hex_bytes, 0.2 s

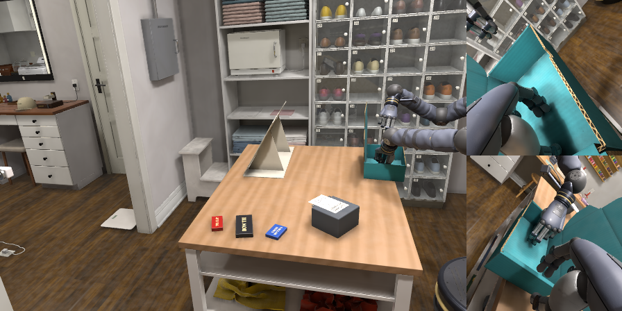R 717 558 1629, -18 98 -8, -42 -15 -89, 30, tips 15 24 124, 24 69 125, 7 69 125, -10 41 66, -22 40 59. L 628 665 1429, -13 99 7, -36 1 -93, 48, tips 15 -15 124, 24 -78 125, 7 -78 125, -10 -40 66, -21 -39 59. Base. Camera 1523, -3 36 93, 100 7 0

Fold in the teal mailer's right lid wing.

7A46717356728118D2B0A8008008008008008008008008008008008008008008008008008008008008007F1800800800800800800800800800800800800800800800800800800
